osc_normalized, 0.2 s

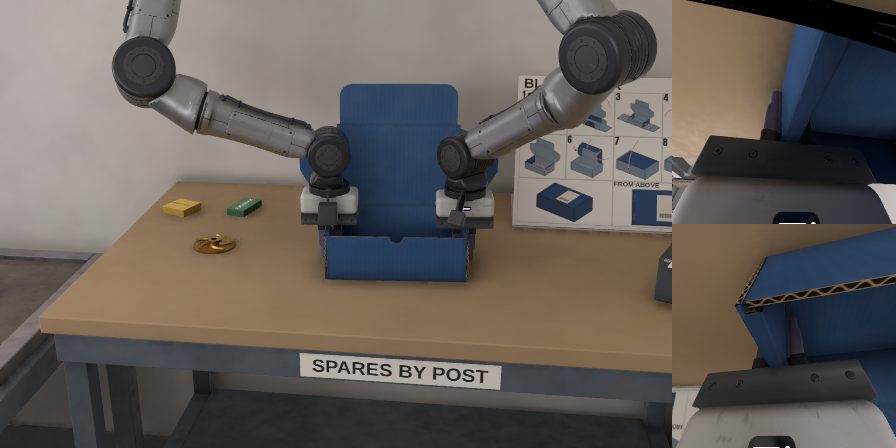R 70 -261 29, 0 -1 -100, -38 93 -1, 9. L -17 -47 33, 0 0 -100, 38 -93 0, 9. Base. Camera -1282 -699 622, 83 42 -36, 45 -89 -1

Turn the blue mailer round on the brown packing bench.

[0.000, 0.000, -0.016, 0.000, 0.000, 0.000, 0.82, 0.000, 0.000, -0.039, 0.000, 0.000, 0.000, 0.81, 0.000, 0.000, 0.000]
